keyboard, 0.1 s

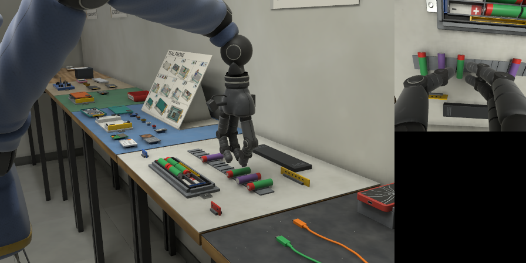R 93 343 1048, 1 100 0, -45 0 89, 22, tips 0 -23 176, 15 21 178, -15 21 178. Base. Camera 402, -1 25 97, 100 3 0

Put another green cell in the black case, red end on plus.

> f4
